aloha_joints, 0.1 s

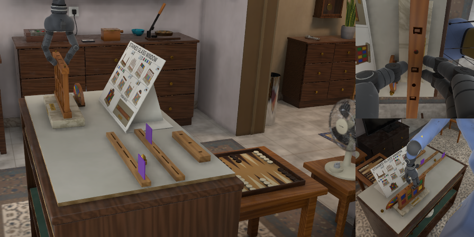R joints 120 24 -109 127 -68 19 13, 558 -24 236, -3 0 -100, -100 1 3, 25, tips 0 -24 176, 15 23 178, -15 23 178. Torso joints 686. Base. Camera 349 -1748 610, 36 87 -34, 93 -37 4
[2.094, 0.419, -1.907, 2.222, -1.193, 0.339, 0.222, 0.16, 0.000, -0.024, 0.176, 0.015, 0.023, 0.178, -0.015, 0.023, 0.178, 0.686, 0.000, 0.000, 0.000]

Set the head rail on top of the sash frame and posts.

[2.094, 0.418, -1.906, 2.222, -1.193, 0.339, 0.224, 0.20, 0.000, -0.026, 0.176, 0.015, 0.025, 0.178, -0.015, 0.025, 0.178, 0.686, 0.000, 0.000, 0.000]
